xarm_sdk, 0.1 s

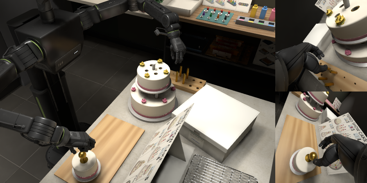R 501 -382 1058, 0 0 -100, 61 79 0, 44, tips 13 11 104, 20 67 105, 5 68 105, -8 34 56, -18 32 50. L 604 266 1092, -1 0 -100, -81 58 1, 26, tips 12 -20 104, 20 -59 105, 5 -59 105, -8 -34 55, -18 -33 50. Base. Camera 949 -733 1811, -37 64 -67, 88 48 -2
right.set_servo_cartesian([500.7, -382.4, 1057.8, -179.7, 0.0, 142.5])
right.set_gripper_position(459)
right.move_thumb(12.7, 11.4, 104.4)
right.move_index(19.6, 67.5, 105.1)
right.move_middle(5.2, 67.6, 104.8)
right.move_ring(-8.3, 33.8, 55.6)
right.move_little(-17.9, 32.4, 49.8)
left.set_servo_cartesian([604.2, 266.1, 1091.8, 179.5, -0.3, -125.6])
left.set_gripper_position(274)
left.move_thumb(12.3, -20.0, 104.0)
left.move_index(19.9, -58.6, 105.1)
left.move_middle(5.2, -58.6, 104.8)
left.move_ring(-8.3, -34.1, 55.3)
left.move_little(-17.5, -33.1, 50.3)
base.move(0.0, 0.0, 0.0)

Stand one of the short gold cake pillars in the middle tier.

right.set_servo_cartesian([500.6, -382.6, 1057.7, -179.7, 0.0, 142.5])
right.move_thumb(12.9, 11.5, 104.4)
right.move_middle(5.2, 67.8, 104.8)
right.move_ring(-8.4, 33.9, 55.7)
right.move_little(-17.7, 32.3, 49.7)
left.set_servo_cartesian([613.0, 291.8, 1044.1, 180.0, 0.1, -135.1])
left.set_gripper_position(276)
left.move_thumb(12.1, -19.8, 104.0)
left.move_index(20.1, -57.8, 105.3)
left.move_middle(5.2, -58.7, 104.9)
left.move_ring(-8.4, -34.2, 55.2)
left.move_little(-17.3, -33.1, 50.5)
base.move(0.1, 0.1, 0.0)
